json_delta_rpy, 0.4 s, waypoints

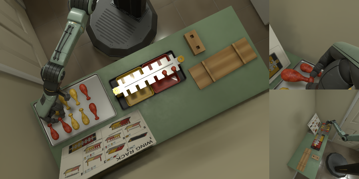R 772 232 927, 21 42 -88, 93 -36 5, 5, tips 20 39 148, 22 72 150, 8 54 76, -13 52 67. Base. Camera 564 535 2028, -9 -8 -99, -56 83 -1

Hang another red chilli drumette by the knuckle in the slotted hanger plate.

{"arm": {"position": {"x": -58.3, "y": 53.2, "z": 65.8}, "rotation": {"roll": -10.1, "pitch": -12.3, "yaw": 25.8}, "grip": 0.00, "thumb": {"thumb_x": 2.4, "thumb_y": 17.5, "thumb_z": -4.9}, "index": {"index_x": 2.4, "index_y": -18.3, "index_z": -6.3}, "middle": {"middle_x": 0.0, "middle_y": 0.1, "middle_z": 0.0}, "ring": {"ring_x": 0.0, "ring_y": 0.1, "ring_z": 0.0}}}
